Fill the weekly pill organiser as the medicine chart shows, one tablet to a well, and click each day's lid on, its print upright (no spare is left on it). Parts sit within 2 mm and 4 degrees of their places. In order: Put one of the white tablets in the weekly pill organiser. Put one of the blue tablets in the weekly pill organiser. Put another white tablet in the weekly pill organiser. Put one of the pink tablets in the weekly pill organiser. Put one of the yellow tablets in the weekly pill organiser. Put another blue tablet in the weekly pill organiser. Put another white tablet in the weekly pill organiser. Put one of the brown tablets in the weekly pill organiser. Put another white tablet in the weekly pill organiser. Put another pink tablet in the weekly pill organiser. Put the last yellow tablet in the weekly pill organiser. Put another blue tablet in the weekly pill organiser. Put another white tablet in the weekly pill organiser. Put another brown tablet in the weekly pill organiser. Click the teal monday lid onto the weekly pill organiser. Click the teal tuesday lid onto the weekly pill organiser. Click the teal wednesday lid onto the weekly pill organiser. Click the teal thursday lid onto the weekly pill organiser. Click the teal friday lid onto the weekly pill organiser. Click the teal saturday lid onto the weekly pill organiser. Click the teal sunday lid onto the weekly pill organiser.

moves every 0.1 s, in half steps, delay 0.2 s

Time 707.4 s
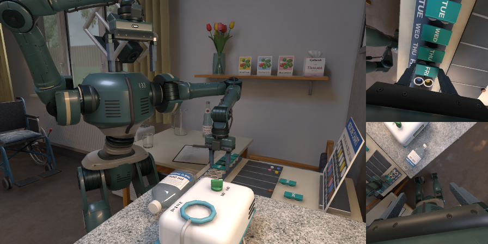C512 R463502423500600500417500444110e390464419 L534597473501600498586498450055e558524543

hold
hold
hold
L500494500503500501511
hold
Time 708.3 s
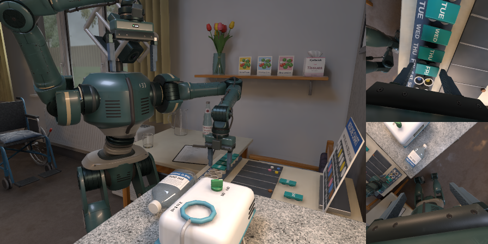C512 R463502423500600500417500443110e390463419 L534596473501600499586499450066e558523543

L505476496
L521476483
L539484469
L557492454
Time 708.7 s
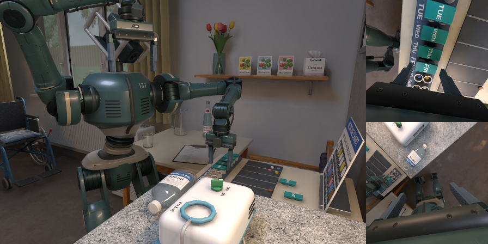C512 R463502423500600500417500443110e390464419 L535593472501600499586499449066e558523543

L568498445e506486458
L573502441
L575502440
L574502443
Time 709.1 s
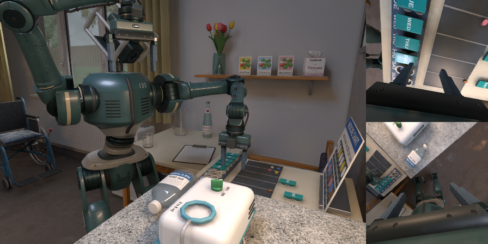C512 R463502423500600500417500444110e390464419 L548591462500600499586499449066e559521537

L575500440
L575502440e499498440
L573502441e496498432
L575500440499498498500
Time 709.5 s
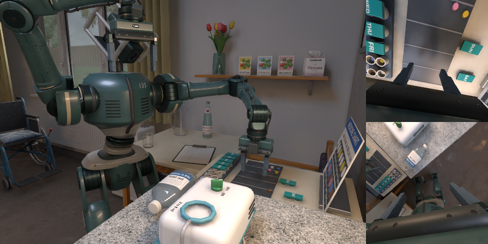C512 R463502423500600500418500443110e390463419 L565591447500600499586500449066e559520521

L575502440
L572512444
L567522448
L551526461
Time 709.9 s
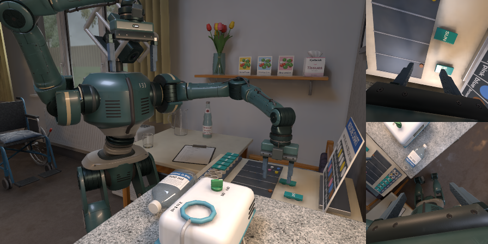C512 R463502423500600500417500444110e390463419 L581592435500600499587500450066e557523505

L533526475
L515516489
hold
hold
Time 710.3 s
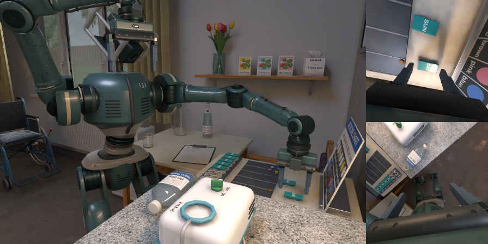C512 R463502423500600500417500443110e390463419 L589597428500600499587500450066e553529494

L502500499500500500500
hold
L500500500
hold
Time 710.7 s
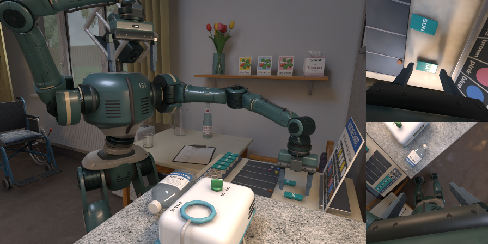C512 R463502423500600500417500443110e390463419 L589597428500600499587499450066e553529494

hold
L500514500
L500528500500502500500
L500526500
L500514500
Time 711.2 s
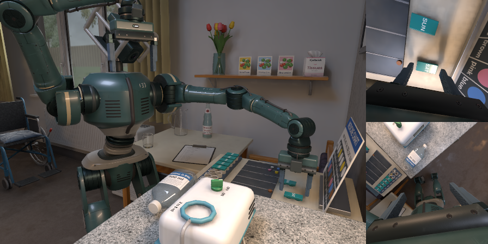C512 R463502423500600500417500444110e390463419 L589600428500600499586499450066e553530493

hold
hold
L500500500500500500478
hold
hold
